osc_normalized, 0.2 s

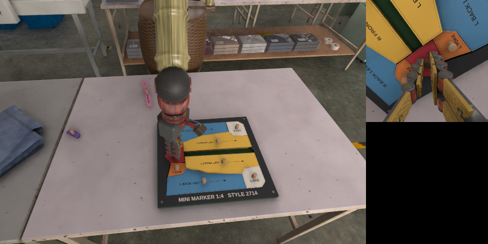R 733 32 845, 0 0 -100, 89 -46 0, 11. Base. Camera 1087 53 1401, -65 1 -76, 0 100 1

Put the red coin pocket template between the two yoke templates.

[-0.001, -0.004, -0.013, -0.002, 0.003, 0.000, 0.47, 0.000, 0.000, 0.000]
